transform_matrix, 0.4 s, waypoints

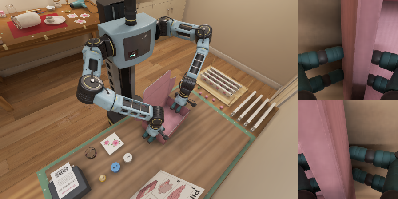R 507 -192 4, 0 1 -100, 4 -100 -1, 3, tips 18 -12 107, 19 7 105, -19 11 106, -19 -8 106. L 473 41 20, 3 -16 -99, 15 -98 16, 10, tips 19 15 107, 19 -12 105, -19 -12 106, -19 14 108. Base. Camera 741 -487 782, -45 45 -77, 65 76 6
right matrix: 0.999 0.036 0.001 0.507 0.036 -0.999 0.010 -0.192 0.001 -0.010 -1.000 0.004; gripper: 0.003; thumb: 0.018 -0.012 0.107; index: 0.019 0.007 0.105; middle: -0.019 0.011 0.106; ring: -0.019 -0.008 0.106
left matrix: 0.988 0.153 0.028 0.473 0.156 -0.975 -0.156 0.041 0.003 0.158 -0.987 0.020; gripper: 0.010; thumb: 0.019 0.015 0.107; index: 0.019 -0.012 0.105; middle: -0.019 -0.012 0.106; ring: -0.019 0.014 0.108
base: 0.000 0.000 0.000

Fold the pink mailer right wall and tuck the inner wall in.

right matrix: 1.000 0.026 0.004 0.506 0.026 -1.000 0.000 -0.193 0.004 0.000 -1.000 -0.005; gripper: 0.000; thumb: 0.018 -0.001 0.099; index: 0.019 -0.005 0.094; middle: -0.019 -0.006 0.093; ring: -0.019 0.006 0.093
left matrix: 0.988 0.152 0.027 0.474 0.154 -0.975 -0.157 0.042 0.003 0.160 -0.987 0.020; gripper: 0.000; thumb: 0.019 0.010 0.104; index: 0.019 -0.002 0.097; middle: -0.019 -0.002 0.098; ring: -0.019 0.004 0.101
